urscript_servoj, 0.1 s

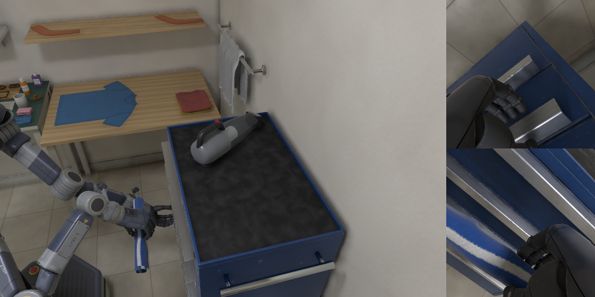R joints 51 66 -74 107 46 -83 41, 521 -192 860, -1 0 -100, 100 7 -1, 28, tips 16 22 125, 21 67 126, 4 65 126, -13 64 122, -27 61 109. L joints -34 52 123 35 14 -9 66, 650 137 532, 99 -1 -15, 15 0 99, 38, tips 15 -21 124, 21 -73 125, 4 -73 125, -12 -74 122, -28 -76 109. Torso joints 460. Base. Camera 609 -949 1826, 20 74 -64, 97 -26 0
servoj([0.8932, 1.1591, -1.2875, 1.8602, 0.7970, -1.4573, 0.7156]) # right
rq_move(180) # right
set_thumb([0.016, 0.022, 0.125]) # right
set_index([0.021, 0.067, 0.126]) # right
set_middle([0.004, 0.065, 0.126]) # right
set_ring([-0.013, 0.064, 0.122]) # right
set_little([-0.027, 0.061, 0.109]) # right
servoj([-0.5901, 0.9056, 2.1463, 0.6065, 0.2503, -0.1631, 1.1547]) # left
rq_move(155) # left
set_thumb([0.015, -0.021, 0.124]) # left
set_index([0.021, -0.073, 0.125]) # left
set_middle([0.004, -0.073, 0.125]) # left
set_ring([-0.012, -0.074, 0.122]) # left
set_little([-0.028, -0.076, 0.109]) # left
set_torso([0.460])
set_base([0.000, 0.000, 0.0000])

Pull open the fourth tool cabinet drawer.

servoj([0.9139, 1.1300, -1.3359, 1.8580, 0.7614, -1.4148, 0.7192]) # right
rq_move(220) # right
set_thumb([0.015, 0.029, 0.124]) # right
set_index([0.021, 0.064, 0.126]) # right
set_middle([0.004, 0.062, 0.125]) # right
set_ring([-0.012, 0.062, 0.122]) # right
set_little([-0.027, 0.060, 0.109]) # right
servoj([-0.5604, 0.8907, 2.1050, 0.5540, 0.2762, -0.1389, 1.1495]) # left
rq_move(159) # left
set_thumb([0.015, -0.022, 0.124]) # left
set_index([0.021, -0.071, 0.125]) # left
set_middle([0.004, -0.072, 0.125]) # left
set_ring([-0.012, -0.072, 0.122]) # left
set_little([-0.028, -0.074, 0.109]) # left
set_base([0.000, 0.000, 0.0001])
